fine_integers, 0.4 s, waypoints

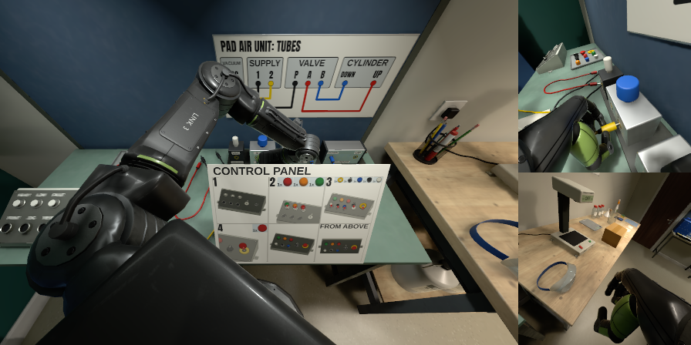R 356 -504 309, 20 21 -96, 71 -71 -1, 11, tips 17 28 106, 17 66 107, 6 44 74, -10 40 66, -21 39 60. L 493 284 41, 33 25 -91, 59 -81 -1, 1, tips 18 -34 106, 18 -57 109, 7 -45 63, -10 -43 56, -22 -42 51. Base. Head 35 50. Camera 84 41 558, 52 37 -77, 57 -82 0
35635,-50361,30889,-27627,-11459,-4021,1143,1738,2835,10628,1741,6596,10734,644,4361,7372,-965,3993,6605,-2141,3885,5995,49255,28399,4112,-27953,-9156,-6044,138,1784,-3425,10633,1838,-5670,10853,653,-4457,6263,-1048,-4306,5569,-2193,-4163,5059,0,0,0,6093,8779

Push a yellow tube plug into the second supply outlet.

35582,-50366,30903,-27628,-11459,-4015,1182,1655,2767,10669,1739,6574,10733,642,4382,7387,-969,3985,6605,-2123,3885,5998,50295,29184,4112,-27947,-9174,-6064,0,2081,-5468,9316,2345,-3557,9311,654,-4459,6255,-1070,-4330,5536,-2127,-4112,5145,2,4,-4,6080,8772
